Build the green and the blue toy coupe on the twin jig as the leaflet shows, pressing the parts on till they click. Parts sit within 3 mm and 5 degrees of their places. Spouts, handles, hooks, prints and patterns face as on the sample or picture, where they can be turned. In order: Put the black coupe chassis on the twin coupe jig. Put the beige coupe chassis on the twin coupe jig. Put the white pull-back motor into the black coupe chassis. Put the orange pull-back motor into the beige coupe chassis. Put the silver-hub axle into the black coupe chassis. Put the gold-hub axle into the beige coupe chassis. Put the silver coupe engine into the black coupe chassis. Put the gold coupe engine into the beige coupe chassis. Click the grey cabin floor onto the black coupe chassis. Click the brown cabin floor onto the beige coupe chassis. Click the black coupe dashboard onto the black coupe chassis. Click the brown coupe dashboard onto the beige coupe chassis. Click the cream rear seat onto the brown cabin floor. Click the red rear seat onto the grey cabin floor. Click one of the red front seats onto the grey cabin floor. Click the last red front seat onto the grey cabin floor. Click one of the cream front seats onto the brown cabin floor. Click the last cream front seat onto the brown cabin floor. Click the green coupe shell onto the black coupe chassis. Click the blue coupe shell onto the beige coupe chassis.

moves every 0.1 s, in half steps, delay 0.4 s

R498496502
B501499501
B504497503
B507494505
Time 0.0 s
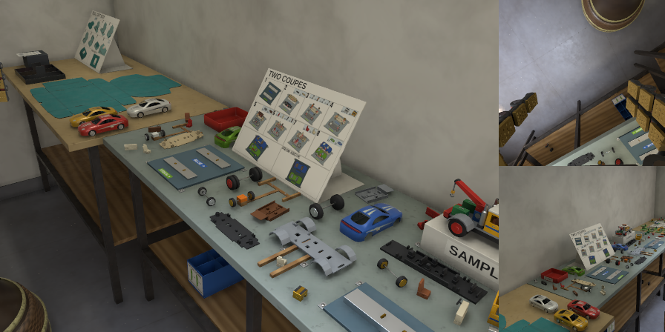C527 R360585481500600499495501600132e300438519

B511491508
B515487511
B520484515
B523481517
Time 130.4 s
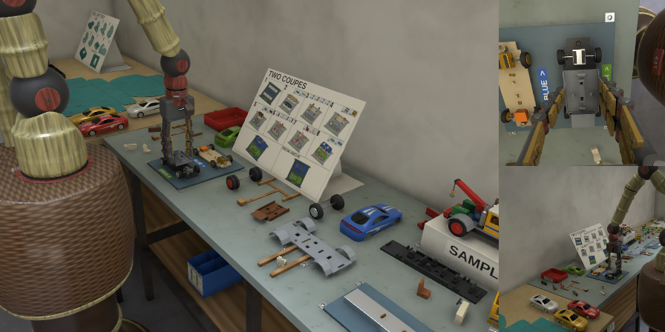C527 R452645558497600500419498442053e411487525

R503498494
hold
R502498496
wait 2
R498500498
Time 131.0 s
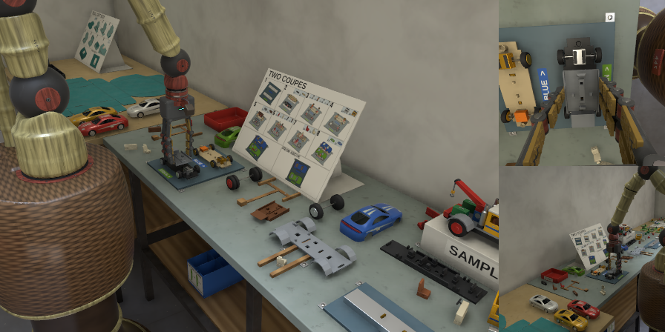C527 R452646558497600500419498442053e411487525

R498504498
R498510498500498498500
R498512498
R498512498
R500510498
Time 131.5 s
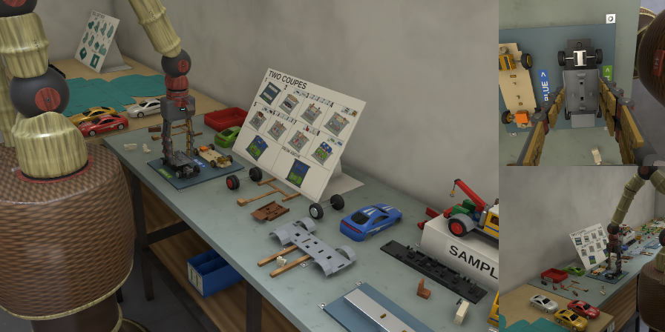C527 R453646558497600500419498442053e412487525

R500510498
R500508498
R500506498
R500506498
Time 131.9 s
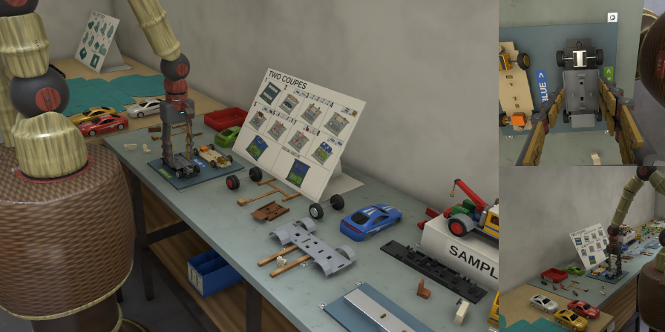C527 R452649558498600499419498441053e413488526

hold
hold
R498506496
R498510496
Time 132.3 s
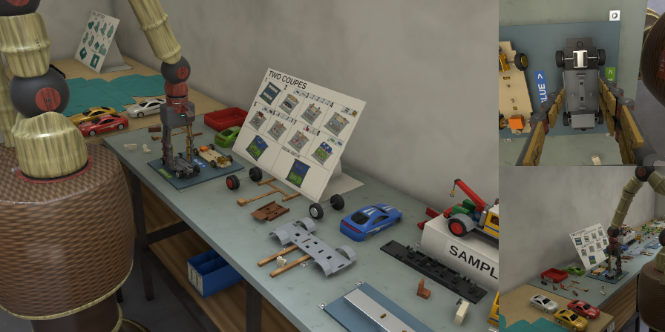C527 R453651558498600500419498441053e414489527

R498516496
R496522496
R497524494
R497528494
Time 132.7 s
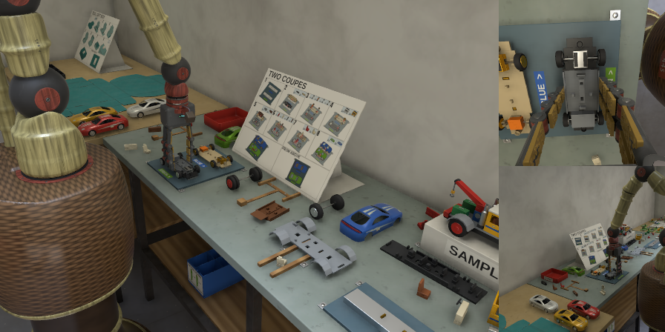C527 R453651558498600500419498441053e415490528

hold
hold
R497526494
R499520494
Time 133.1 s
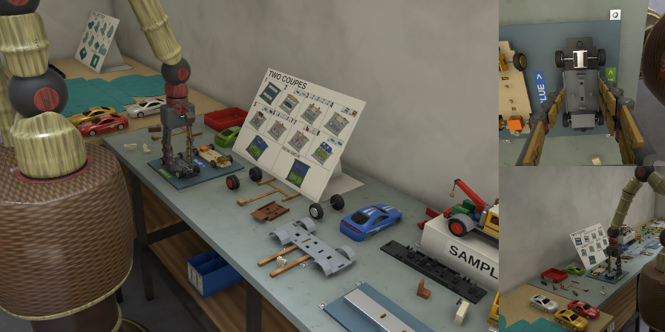C527 R452651558498600500419498441053e415490528

R498512496
R498504496
R498500496
R500496496
hold
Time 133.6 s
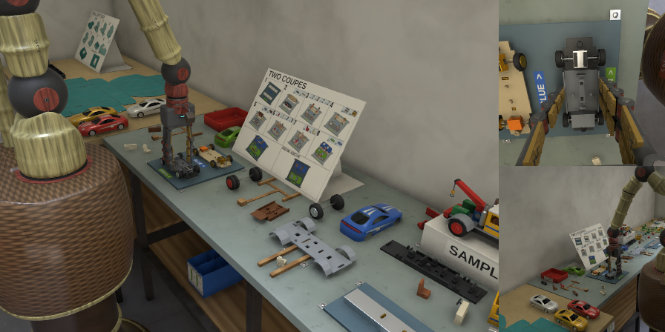C527 R452651558498600500419498441053e415490528

hold
R500496496500498498510
R500496496500498498509
hold
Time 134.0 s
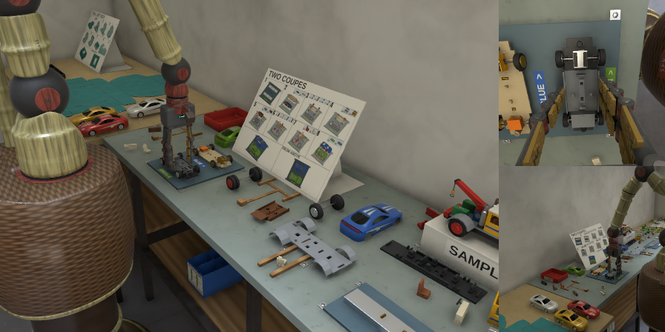C527 R452651558498600500419498441053e415490528

hold
hold
R498498498500500500500
R498496498
R498490498
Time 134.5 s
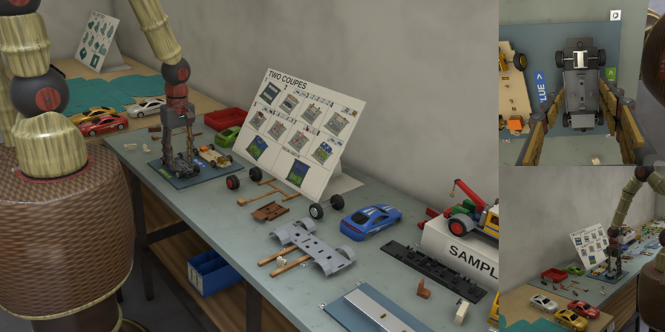C527 R453651558498600500420498441058e415490527

R500480498
R502458496
R507440493500504500500
R518434482500512500500
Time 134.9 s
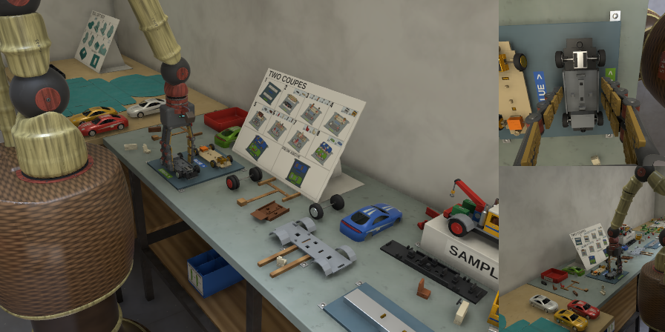C527 R452651558498600500420498441063e415490527

R534446468500520500500
R560466449500534500500
R582484433500546500500
R598496419498558500500
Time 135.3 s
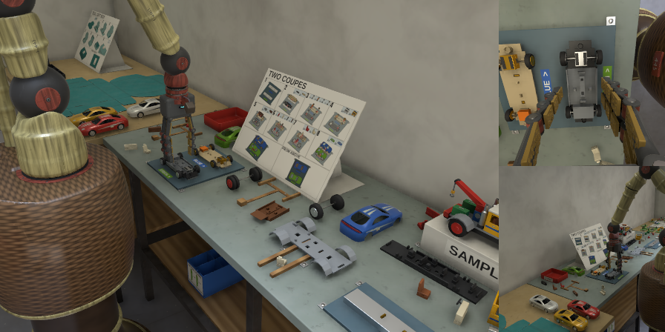C527 R453642558499600500419499442063e410486523

R605498411498564500500
R605498407498568498500
R607496408498568498500
R607498408496568498500
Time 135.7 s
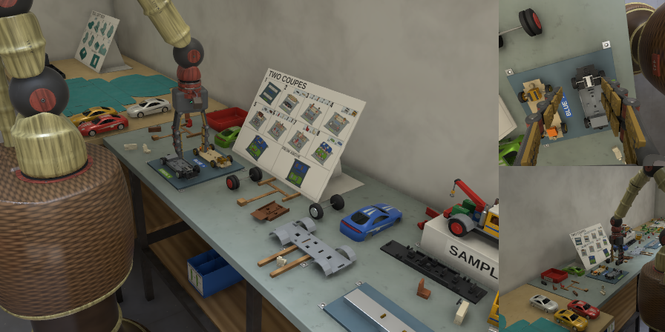C527 R464636549498600501408499460063e410483517

R609498408496568498500
R609500410496568498500
R607498412496568498500
R598502417496560498500
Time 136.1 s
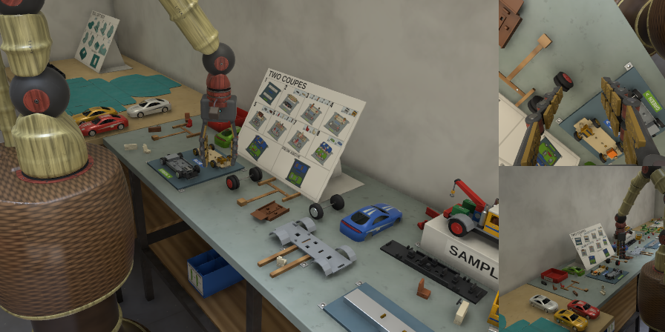C527 R487636529498600502401498510063e421486512

R587508427496552498500
R564522447498538498500
R542534465498526498500
R518534482
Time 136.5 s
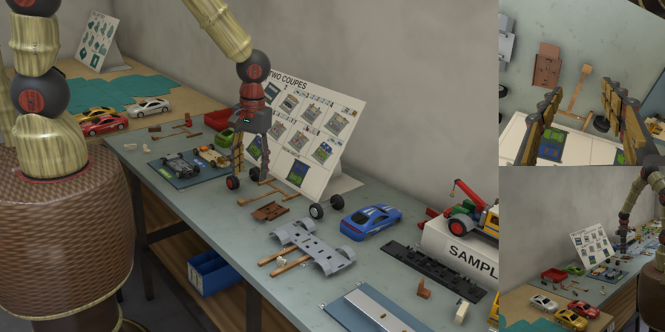C527 R509636511499600501416499554063e435491506

R507522493498504498500
hold
hold
R498498502
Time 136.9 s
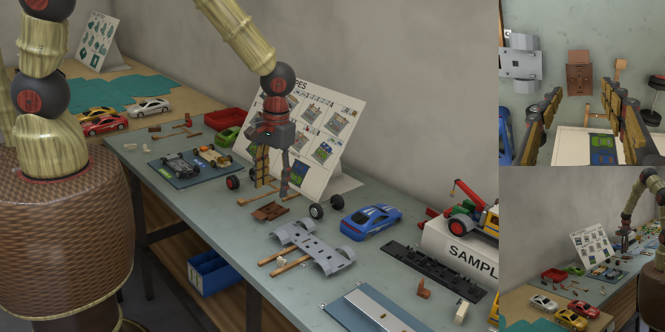C527 R521642500499600501431499572063e446498501

hold
hold
hold
hold
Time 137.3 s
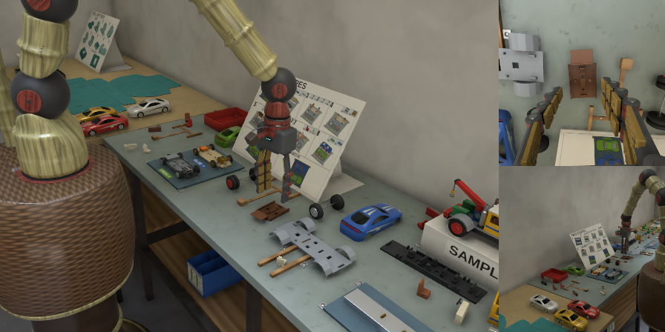C527 R522644500500600500431500573063e448499501

R496494504
hold
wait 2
R498506500
R496516500
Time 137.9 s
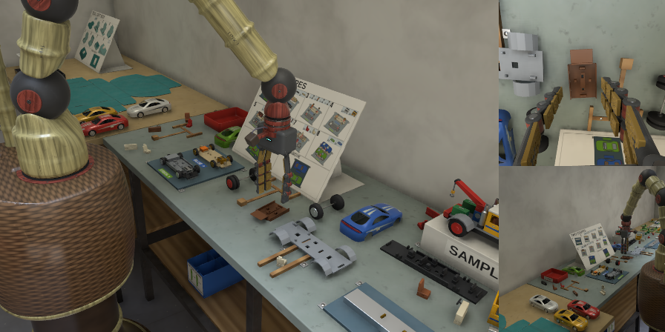C527 R522644500500600500431500573063e448500501

R494528499
R496532500498498498500
R496532502
R496526502
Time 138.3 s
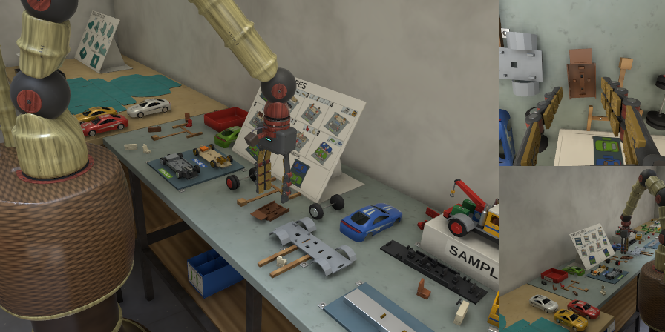C527 R522645500500600500431500573063e448500501

R496520502
R498516500
R498512500
R498506500
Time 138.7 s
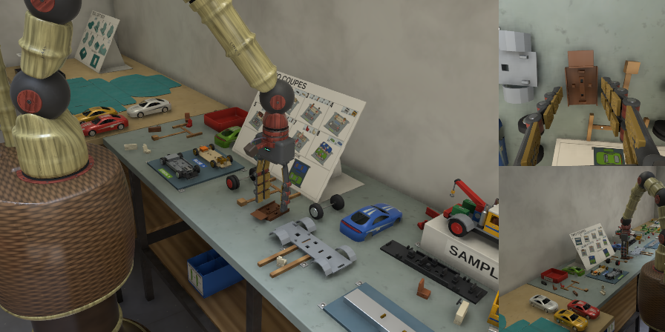C527 R521652500500600499431501572063e451503501

R498502500
hold
hold
hold
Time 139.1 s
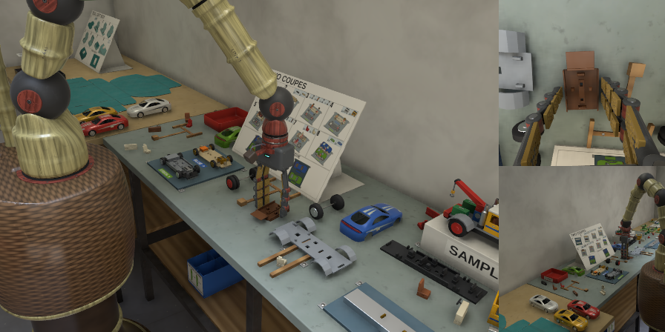C527 R521656500500600499431501572063e453505501

R498496500500500500472
hold
hold
R498496502
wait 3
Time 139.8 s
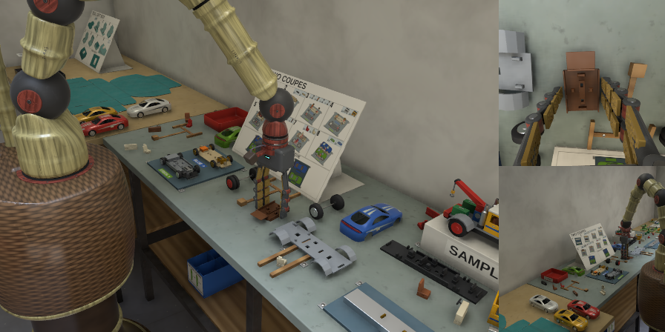C527 R521656500500600499431501572063e453506501

hold
hold
hold
hold
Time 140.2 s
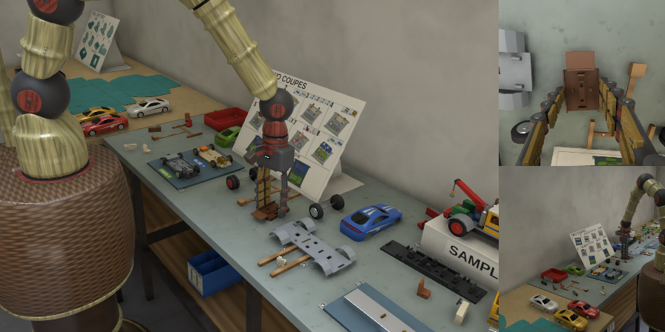C527 R521656500500600499431501572054e453506501

hold
R498490500
R498480500
R496456502
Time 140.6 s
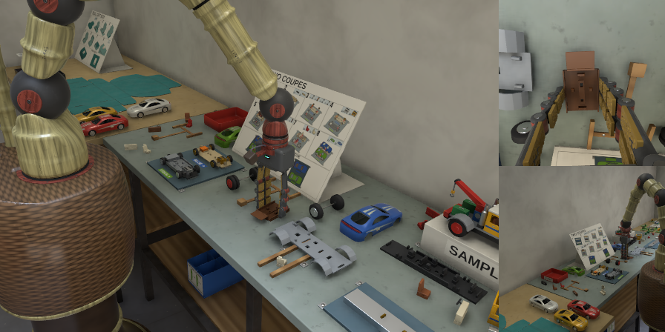C527 R521656500500600499431501572053e453506501

R493436505500504500500
R488420515500510500500
R479420528500520502500
R470436549500532502500
R460458568500544502500
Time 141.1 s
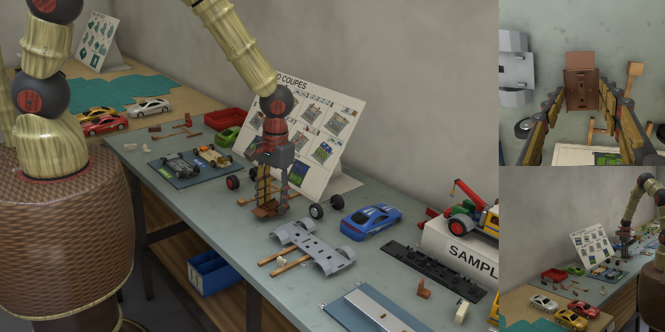C527 R521653500500600499431501572053e451504501

R446482586500556500500
R438492598500562500500
R434496603502566500500
R436496605502568500500
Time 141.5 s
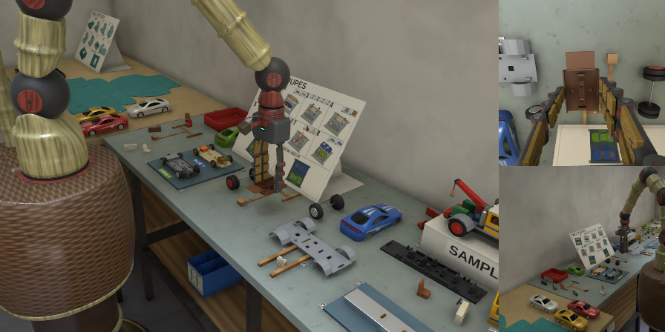C527 R518638506501600499441501581053e442495504

R436498605502568500500
R436498605502568502500
R436498605502568502500
R436498603502568502500
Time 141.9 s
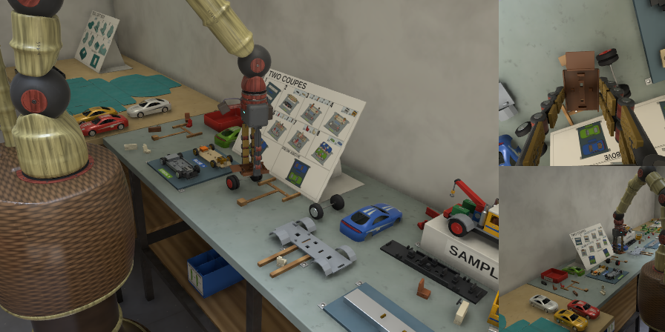C527 R507636524501600499478502598053e434491512

R436498603502568500500
R438500602502568500500
R443508592502562500500
R450522581502554500500
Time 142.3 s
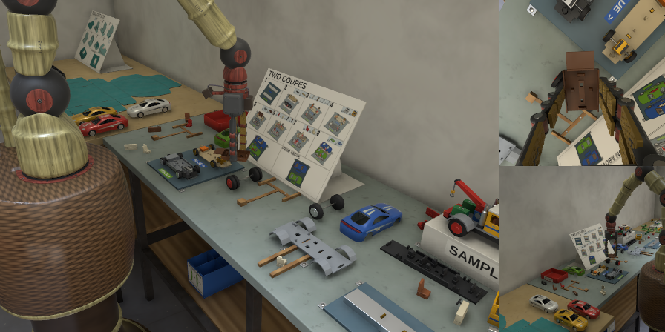C527 R495636546500600499525501597053e428489520

R463536560502542500500
R475544541502530500500
R488536521504516500500
R495522507502508500500
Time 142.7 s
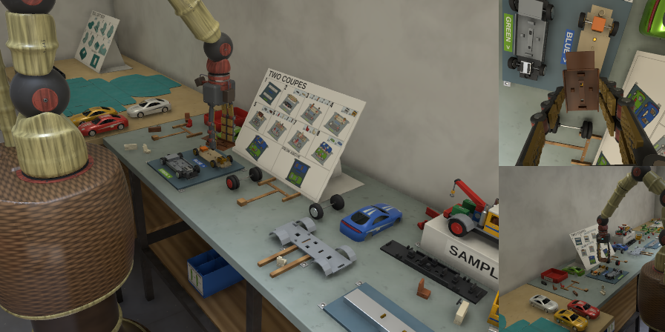C527 R483637566500600498565501576053e423489529

R498506500
hold
hold
hold
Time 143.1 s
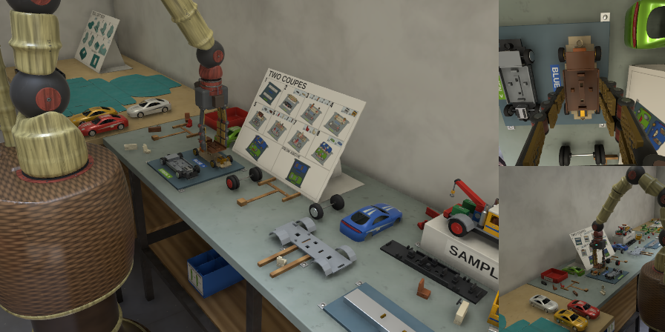C527 R477645576500600499581501559053e425493536

hold
hold
hold
hold
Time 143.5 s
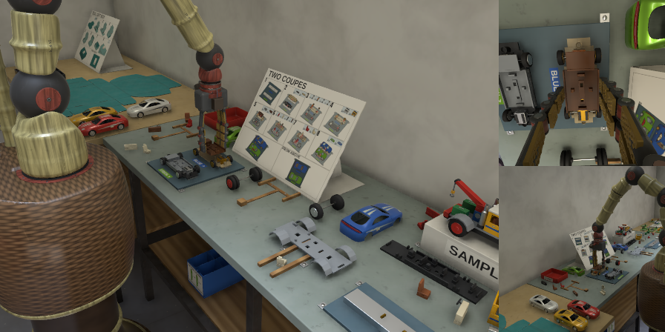C527 R477646577500600499581500558053e425494536

hold
R501498494
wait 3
R500500498
R498504498502498500500
R498510498
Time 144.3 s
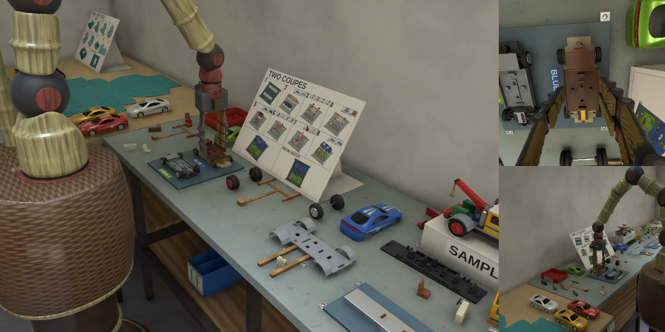C527 R477646576500600499581500558053e425494536

R498512498502498498500
R498512498
R498512498
R498510496
R498510496
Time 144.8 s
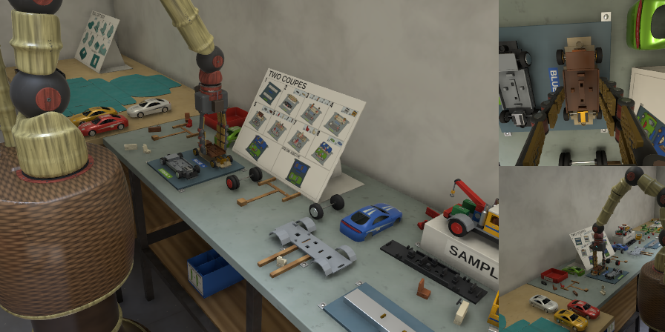C527 R477648576500600500581500559053e426495536

R500506498
R500508496
hold
hold
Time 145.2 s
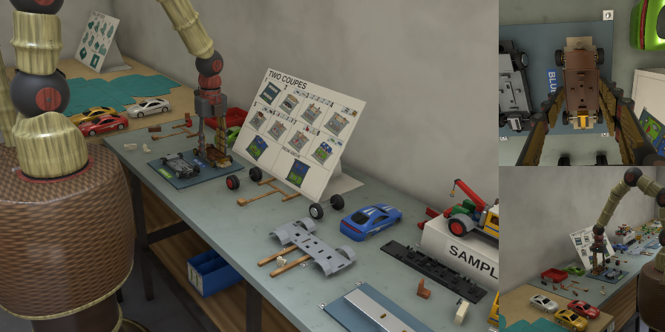C527 R477650576501600500581499559053e427496537

R500506496
R500510496
R498516496
R498522496
R499526494
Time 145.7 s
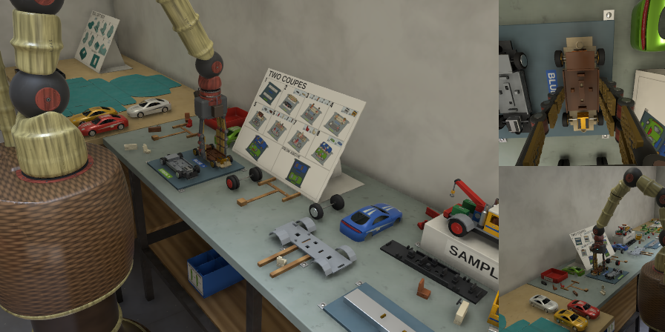C527 R476651576501600500581499559053e428497538

R499528494
R497530494
hold
R499524494
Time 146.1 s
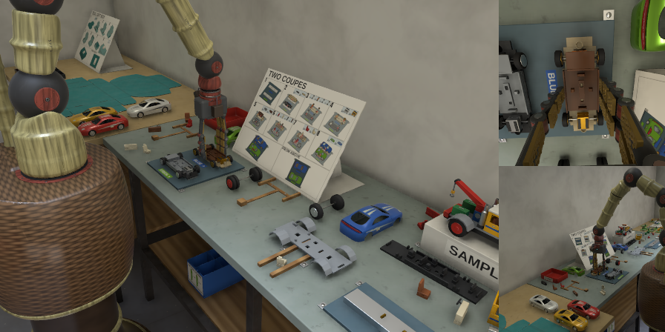C527 R476651576501600501581499559053e428497538

R499520494
R500512496
R500504496
R500500496
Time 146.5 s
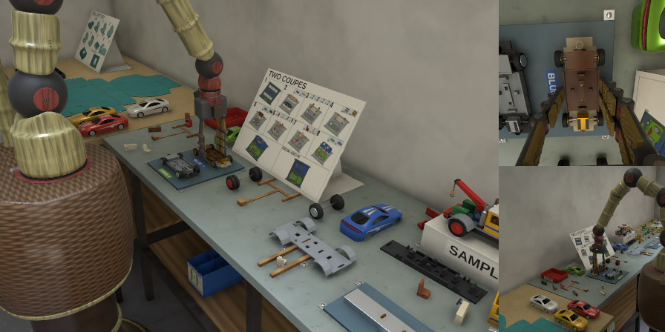C527 R476652576501600500581499559053e429497538

R500496496
hold
hold
R498496496
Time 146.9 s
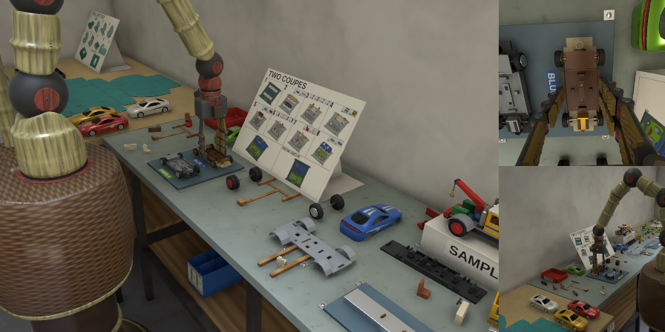C527 R476652576500600500581499559053e428497538

hold
hold
hold
R498496496500500500510
R498496496500500500507
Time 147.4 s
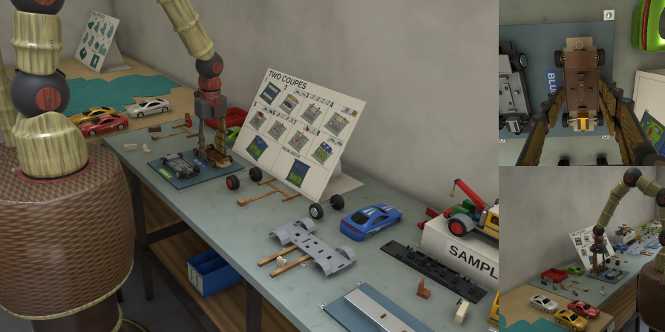C527 R476651576501600500581499559053e428497538

hold
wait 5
R500494500
R502488500
R502474498
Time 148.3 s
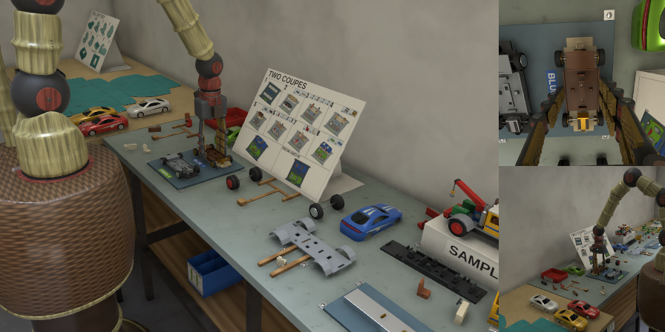C527 R476651576501600500581499559056e428497538

R502452500
R499436508
R497434526
R494448550
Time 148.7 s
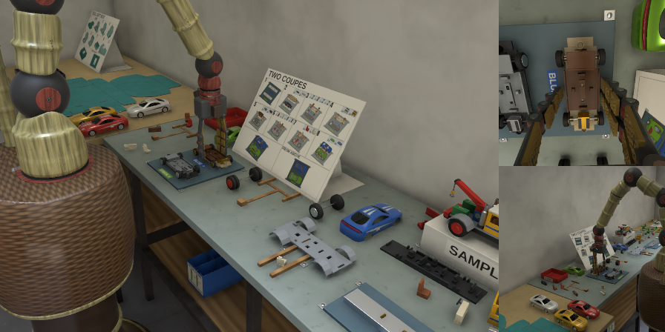C527 R476651576501600500581499559061e427496538

R493470580
R492486604500502502500
R492496622500504502500
R491498632500504500500
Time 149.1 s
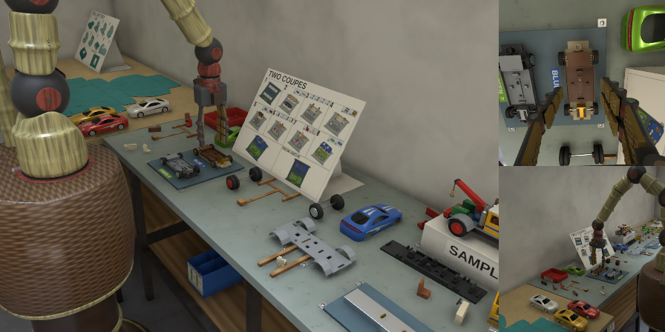C527 R476640579501600501581499559061e422491535

R489498634500504500500
R487496633502506500500
R489496634504506500500
R491496634504506500500
